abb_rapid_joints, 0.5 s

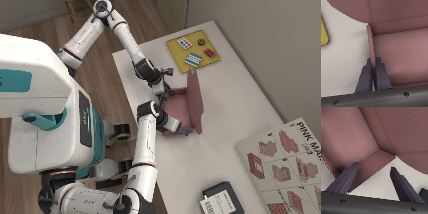R joints 122 18 -114 108 -91 72 41, 494 -66 65, 44 -10 -89, 65 -66 39, 81. L joints 111 40 -109 115 -101 69 72, 504 141 32, 41 -5 -91, -10 -99 0, 9. Torso joints 215. Base. Camera 401 -265 863, 4 38 -93, 98 -20 -4
T_ROB_R: MoveAbsJ [122.2,17.5,-114.5,107.8,-91.2,72.2,40.7], vmax, fine, tool0;
T_ROB_R: g_MoveTo 80.7;
T_ROB_L: MoveAbsJ [111.1,39.7,-109.5,114.9,-100.8,69.3,71.8], vmax, fine, tool0;
T_ROB_L: g_MoveTo 8.9;
Set_torso [215.2];
Set_base [0.0,0.0,0.0];

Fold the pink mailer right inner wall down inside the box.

T_ROB_R: MoveAbsJ [120.6,14.9,-115.9,106.1,-93.0,73.2,20.7], vmax, fine, tool0;
T_ROB_R: g_MoveTo 80.0;
T_ROB_L: MoveAbsJ [110.4,39.6,-110.1,114.5,-101.2,69.0,71.4], vmax, fine, tool0;
T_ROB_L: g_MoveTo 6.1;
